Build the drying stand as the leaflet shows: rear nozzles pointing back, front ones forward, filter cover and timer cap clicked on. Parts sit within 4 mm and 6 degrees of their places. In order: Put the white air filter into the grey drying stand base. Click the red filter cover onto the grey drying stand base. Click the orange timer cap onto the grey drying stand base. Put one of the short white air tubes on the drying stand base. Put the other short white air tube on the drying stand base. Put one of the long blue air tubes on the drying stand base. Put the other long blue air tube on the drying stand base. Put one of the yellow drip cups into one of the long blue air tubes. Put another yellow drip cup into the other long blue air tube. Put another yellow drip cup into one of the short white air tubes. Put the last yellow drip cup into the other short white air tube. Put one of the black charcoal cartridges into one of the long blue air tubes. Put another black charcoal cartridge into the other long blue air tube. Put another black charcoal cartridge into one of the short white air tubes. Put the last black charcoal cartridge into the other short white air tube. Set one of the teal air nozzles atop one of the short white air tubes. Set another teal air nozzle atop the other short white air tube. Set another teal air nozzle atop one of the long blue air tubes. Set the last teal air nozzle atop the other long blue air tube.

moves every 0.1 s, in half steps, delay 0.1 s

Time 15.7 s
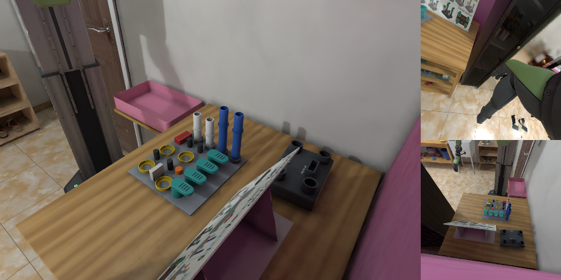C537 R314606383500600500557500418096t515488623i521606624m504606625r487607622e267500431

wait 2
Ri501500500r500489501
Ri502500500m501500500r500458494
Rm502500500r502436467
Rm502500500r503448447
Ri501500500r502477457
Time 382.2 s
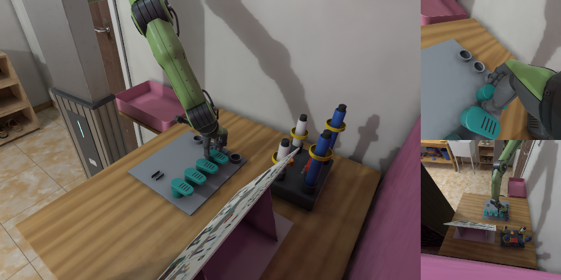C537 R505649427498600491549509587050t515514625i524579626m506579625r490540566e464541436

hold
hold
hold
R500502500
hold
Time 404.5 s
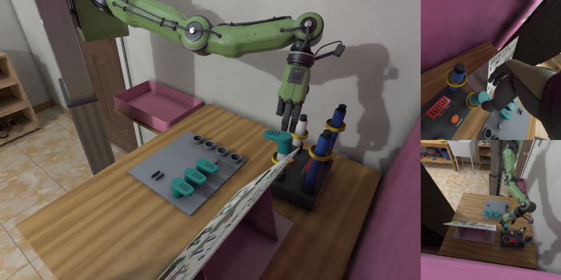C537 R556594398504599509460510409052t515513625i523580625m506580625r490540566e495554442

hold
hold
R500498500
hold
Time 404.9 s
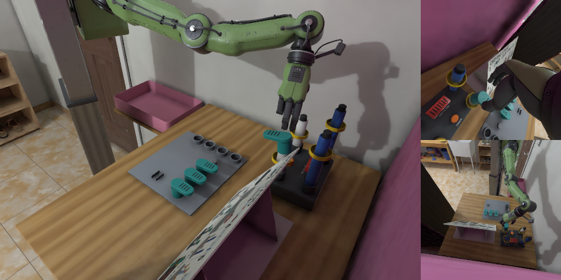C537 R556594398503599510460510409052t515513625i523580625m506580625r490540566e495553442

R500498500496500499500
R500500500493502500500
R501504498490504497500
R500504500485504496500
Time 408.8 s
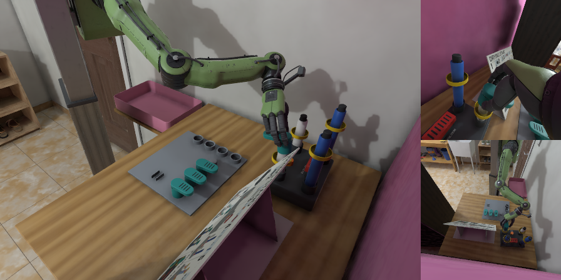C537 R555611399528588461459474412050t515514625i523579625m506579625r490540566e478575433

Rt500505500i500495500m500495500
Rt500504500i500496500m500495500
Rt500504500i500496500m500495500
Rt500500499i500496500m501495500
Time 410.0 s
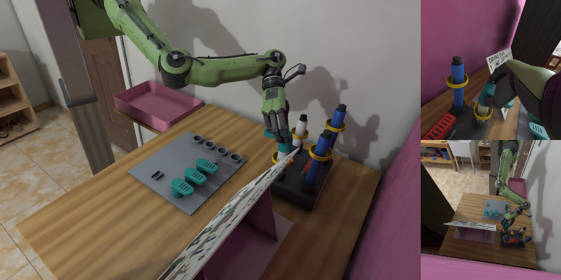C537 R555608400528588461459474413034t515522624i524571625m506572625r490540561e478574433

R500452500r500500497
R499462502
R499476502r500501498
R500490500500500500500
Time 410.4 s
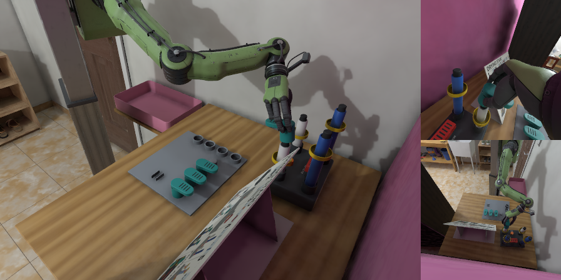C537 R555599400526588459457473414034t515522624i524571625m507571625r490541558e479571432

hold
Rr500501499
R499498502
R497494500
R497488500499502502500t502520495r500501499
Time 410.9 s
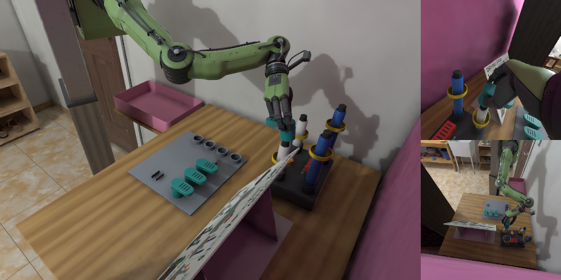C537 R555599400526588459457473414034t515522624i524571625m507571625r490542557e480570432

R497482498
R495476496500502503500
R496472495501502506500
R498472493
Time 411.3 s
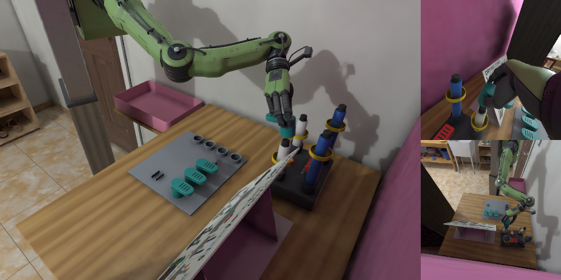C537 R554595399524588459457472414034t515522624i524571625m507571625r490543556e480569432

R502478494502500504500
R508482496505498504500
R511488498508496503500
R513492500508496503500
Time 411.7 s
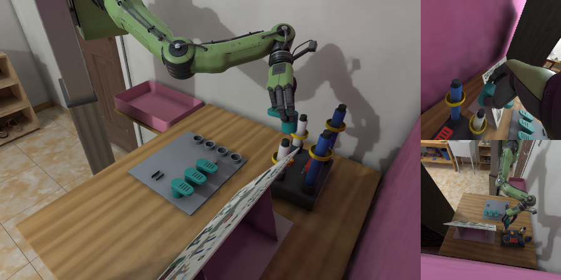C537 R555591398522590462458473413034t515522624i524571625m507571625r490543556e482567432

R512500501508494503500
R510506503506494505500
R508514503508496506500
R505518504508498506500
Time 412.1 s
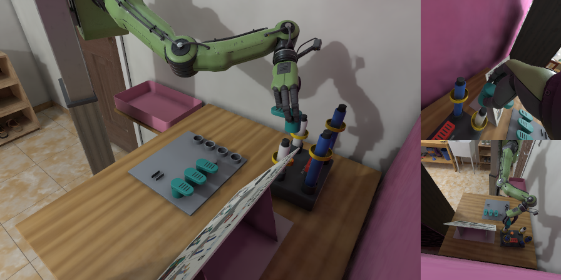C537 R557591398520592467462476411034t515522624i524571625m507571625r490543556e484566433

R500524503507500508500
R494526501506500509500
R492522501504502508500
R492518501504502505500
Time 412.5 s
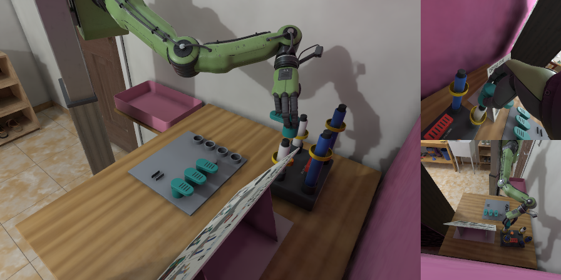C537 R557596399515595472464479409034t515522624i524571625m507571625r490543556e485567436

R494514501
R497510500
R499504502500500500500
hold
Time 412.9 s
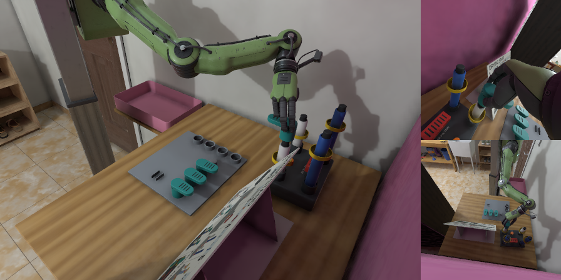C537 R556599399513595472463479410034t515522624i524571625m507571625r490543556e485568436

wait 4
R500498500
hold
hold
hold
R500506500
R501516498502500501500
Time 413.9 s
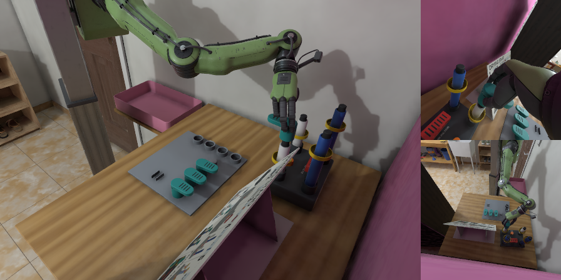C537 R556599399513595473463479409034t515522624i524571625m507571625r490543556e485568436

R500524500
R500526500
R500522500
R500516500
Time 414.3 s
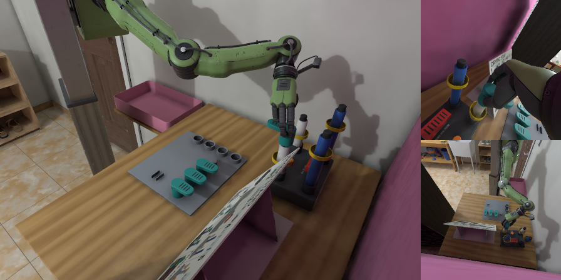C537 R556604399512596473463480409034t515522624i524571625m507571625r490543556e485569437

R499512502500500500500
R499512502
hold
hold
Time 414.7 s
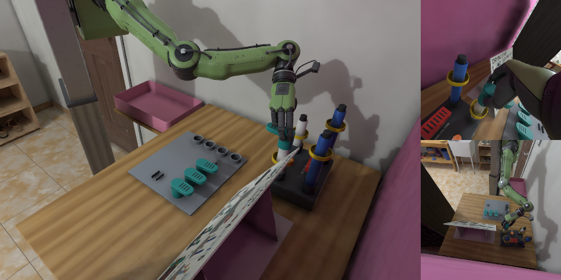C537 R556607399512596473463480409034t515522624i524571625m507571625r490543556e485571438

hold
R500502500t502518496i498491498m499491498
R501508498t502515497i499493499m499493499
R503514500501500498500t501512498i499494499m500494499
R503514500t501511498i499495499m500495499
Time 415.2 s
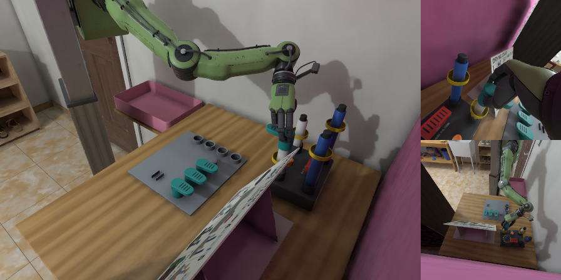C537 R556607399513596474463480409035t516522625i524571625m506571625r490543556e485571438

R500512500t500509498i499495499
R500510500t500509498i499496499m500496498
R500508500t500508498
R500506500t500506499i500497499m500497499
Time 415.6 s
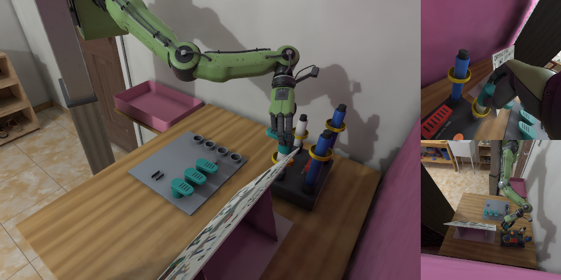C537 R556610398513596474463480409036t516521625i523571625m506571626r490543556e485572438

R499504502t500502500i500499500m500499500
Rt500499500i500501500m500501501
Rt500498500i500502500m500502500
Rt500497500i500504500m500504500
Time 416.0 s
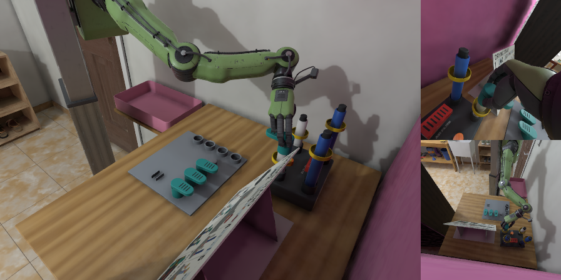C537 R556611398513596474463481409037t516520625i524572625m506572626r490543556e484572439

Rt500496500i500505500m500505500
Rt500494500i500507500m500508500r500498504
Rm500506500r500499505
Rm500503500r500499505
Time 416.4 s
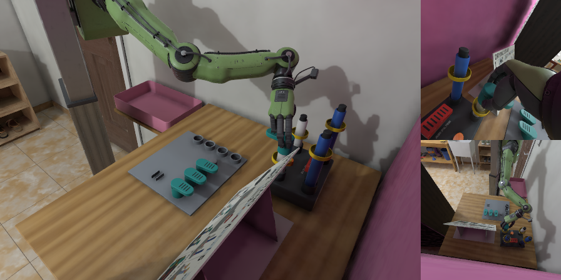C537 R556611398513596474463481409047t516515625i524577625m506578626r490543557e484572439

Rt499499500r500499506
R500498500
R500488500r500499504
R500474500
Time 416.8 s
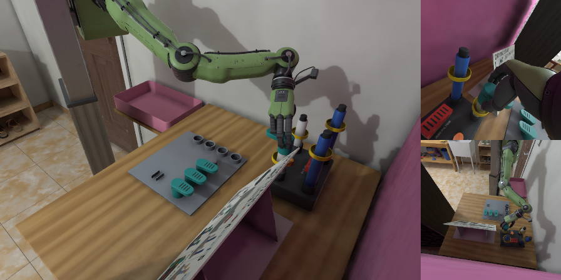C537 R556611398513596474463481409053t515512625i524580625m506581626r490541564e484572439

R500460500
R500454500
R500458500
R499470502500500500500
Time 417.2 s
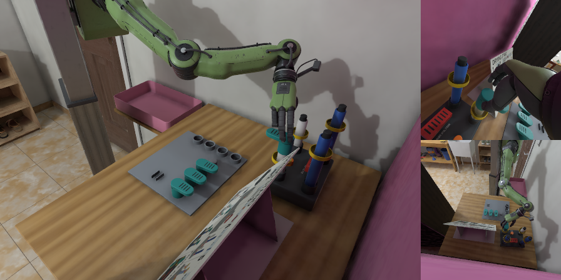C537 R556604398513596474463480409053t515512625i524580625m506581626r490540566e485570438

R499484502
hold
R500498500
hold
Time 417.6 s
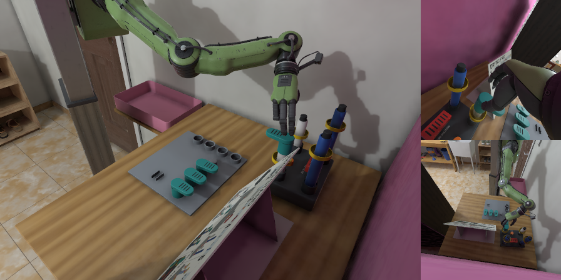C537 R556600399513596474463480409053t515512625i524580625m506581626r490540566e485568437

hold
R498496499
R498494499t500503500i500498500m500497500
R498490499499498502500t500505499m500497499r500500499
R498488499t500503500i500498500m500498500r500500501
R500486497497498500500t500504500i500498500m500498500r500500499
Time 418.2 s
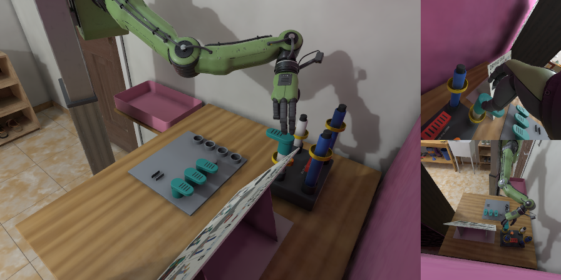C537 R556599398513596473463480409049t515515624i524579625m506578625r490540566e485568437

R501488496497496500500t500499500i500499500m501500500r500500501
R500490493496496502500t500499500
R499490492496496502500m500501500
R500490490494496501500
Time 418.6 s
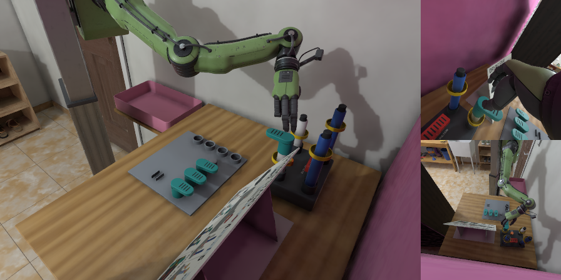C537 R556597397512595472466478409047t515516624i524578625m507578625r490540566e485567435

R500490490494496501500
R500492490494496501500
R500492490494496501500
R501494488494496501500
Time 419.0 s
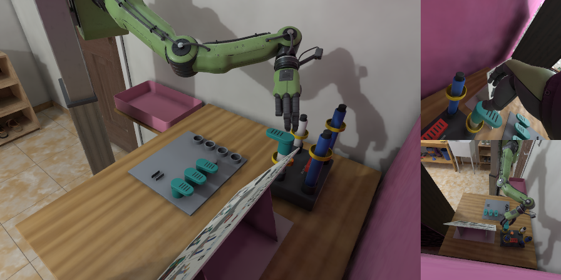C537 R556595395513594469469474409047t515516624i524578625m506578625r490540566e484566434

R501494486494496501500
R499494484494496501500
R499494484494496501500
R500496487496498499500
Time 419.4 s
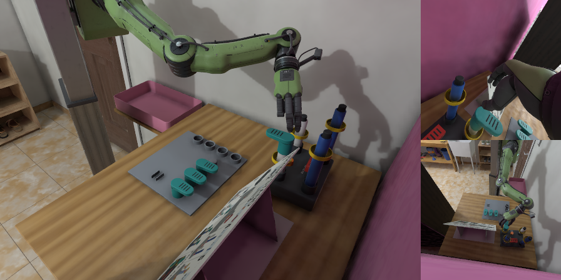C537 R556593392513593466472470409047t515516624i524578625m506578625r490540566e483565432

R500498490496498499500
R500498493
R499498494
hold
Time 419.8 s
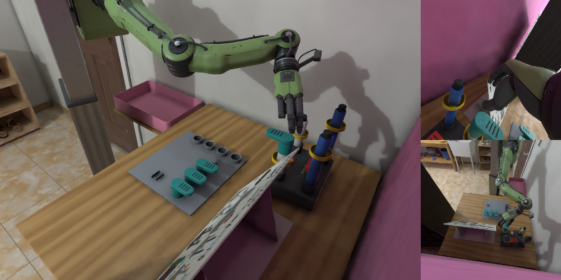C537 R556593389514592463473468409047t515516624i524578625m506578625r490540566e482565431

hold
R500498500
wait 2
R500492500e500494500
R499482502e500482500
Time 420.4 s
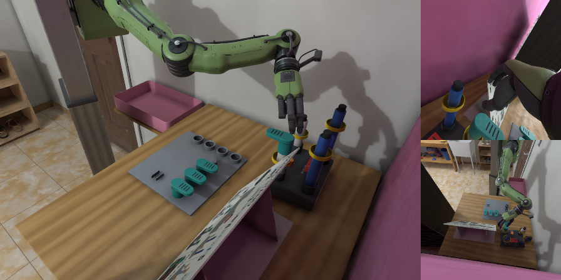C537 R556593389514592463473468409047t515516624i524578625m506578625r490540566e482564431

R499468502e500468500
R499456502e500458500
R499446502e501452498
R500444500e501450498
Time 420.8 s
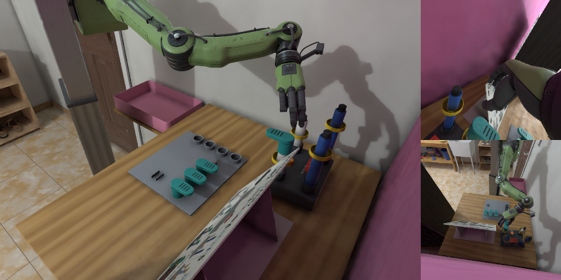C537 R556588389514592463473468409047t515516624i524578625m506578625r490540566e482559431

R500450500e500454500
R500456500e500456500
R500458500e500456500
R500456500e500456500
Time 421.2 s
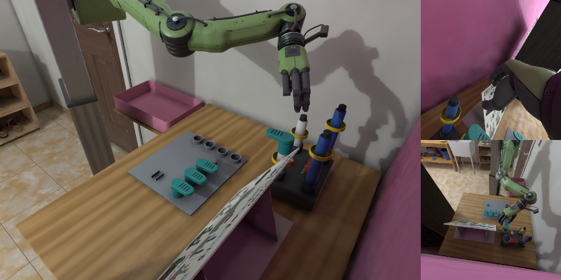C537 R556576389514592463473468409047t515516624i524578625m506578625r490540566e482549431

R499456502e500458500
R499458502e500460500
R500460500e500460500
R500460500e500460500
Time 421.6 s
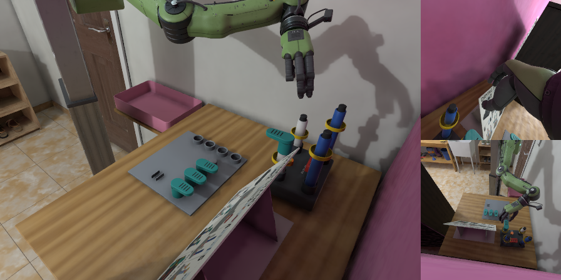C537 R556567389514592463473468409047t515516624i524578625m506578625r490540566e482540431

R500458500e500458500
R499460502e498458499
R499456502e498456499
R499460502e500458500
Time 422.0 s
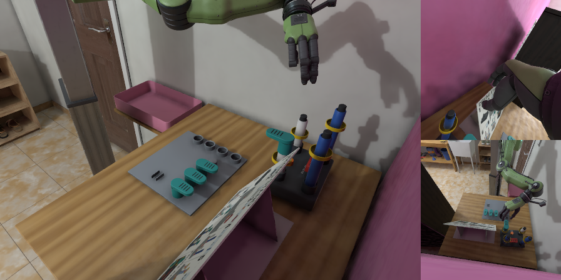C537 R556559389514592463473468409047t515516624i524578625m506578625r490540566e482531431

R500466500e499460502
R500482500e499476502
hold
hold
